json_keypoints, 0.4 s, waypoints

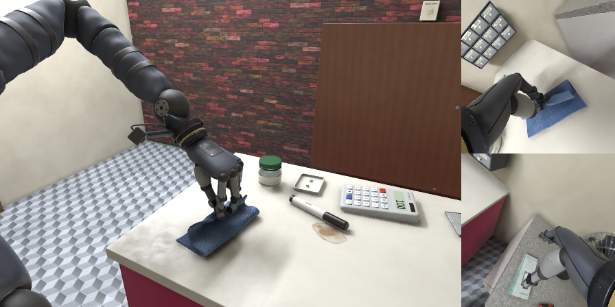R 562 78 240, 0 0 -100, 100 0 0, 96, tips 15 -12 123, 21 106 124, 4 106 125, -13 107 122, -28 104 102. L 381 491 34, 17 -3 -99, -97 15 -17, 0, tips 15 -37 125, 25 -49 125, 6 -49 125, -10 -43 56, -22 -42 51. Camera 654 75 376, -47 78 -41, 86 51 -2
{"right": {"points": [561.9, 77.9, 359.6, 503.8, 77.9, 239.7, 619.8, 77.9, 239.6], "thumb": [14.9, -12.0, 123.1], "index": [21.1, 105.6, 124.2], "middle": [3.9, 106.3, 125.3], "ring": [-12.6, 106.7, 121.6], "little": [-28.2, 104.3, 102.2]}, "left": {"points": [361.3, 495.0, 152.2, 371.7, 492.9, 32.2, 391.2, 489.9, 35.7], "thumb": [15.1, -37.2, 124.8], "index": [24.6, -48.9, 125.3], "middle": [5.5, -49.5, 124.7], "ring": [-10.0, -43.2, 55.8], "little": [-21.8, -41.7, 51.0]}}

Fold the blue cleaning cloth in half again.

{"right": {"points": [561.7, 78.4, 359.6, 503.6, 78.3, 239.7, 619.6, 78.3, 239.6]}, "left": {"points": [359.7, 494.6, 151.8, 370.2, 492.5, 31.9, 389.6, 489.6, 35.3], "thumb": [19.5, -74.2, 105.1], "index": [18.2, -30.6, 116.2], "middle": [4.6, -33.4, 114.7], "ring": [-10.2, -43.4, 55.6], "little": [-21.2, -41.0, 51.2]}}
